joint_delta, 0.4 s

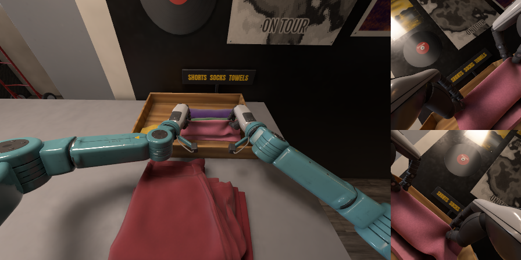R joints 49 35 -49 108 -9 -49 64, 651 -141 908, 65 16 -74, 74 7 67, 3, tips 17 32 124, 22 51 126, 4 50 127. L joints 82 27 -93 100 -11 -61 98, 655 30 909, 65 -20 -74, -73 10 -67, 0, tips 16 -33 123, 21 -47 125, 5 -46 124. Torso joints 226. Base. Head 0 43. Camera 185 0 1285, 73 0 -68, 0 -100 0

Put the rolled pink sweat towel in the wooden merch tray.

R459506511534450502520497t502534484i496475487m501487492 L491510482534462470520500t503470487i498521488m500509494 B500500500
